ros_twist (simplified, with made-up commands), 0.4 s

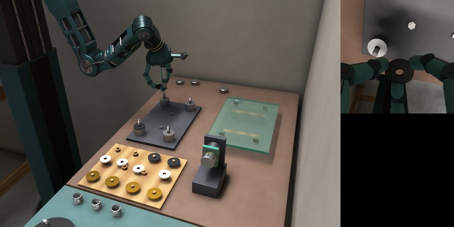R 446 57 121, 0 0 -100, -33 -94 0, 31, tips 0 -22 152, 23 13 152, -21 12 152. Base. Camera 872 -921 619, -32 80 -51, 93 35 -3

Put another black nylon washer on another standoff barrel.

twist: {linear: {x: -0.008, y: 0.091, z: -0.014}, angular: {x: 0.00, y: -0.01, z: 0.18}}
gripper: {position: 0.017}
thumb: {thumb_x: 0.000, thumb_y: 0.000, thumb_z: 0.000}
index: {index_x: 0.000, index_y: 0.000, index_z: 0.000}
middle: {middle_x: 0.000, middle_y: 0.000, middle_z: 0.000}
cmd_vel: {linear: {x: 0.000, y: 0.000}, angular: {z: 0.000}}
